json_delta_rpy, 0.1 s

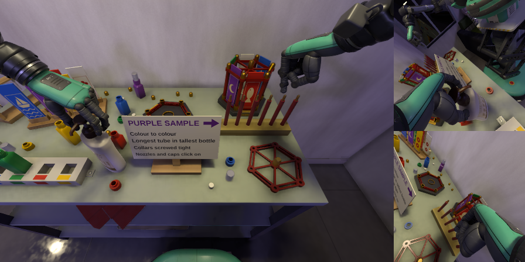R 486 -221 1051, -1 -1 -100, 87 49 -2, 0, tips 21 44 80, 17 48 125, 6 43 74, -10 40 66, -22 39 60. L 417 276 982, -4 0 -100, 13 99 0, 52, tips 15 -14 124, 24 -80 125, 6 -80 125, -10 -40 66, -22 -39 60. Base. Head 0 40. Camera 145 0 1277, 66 0 -75, 0 -100 0

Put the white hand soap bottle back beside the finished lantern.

{}
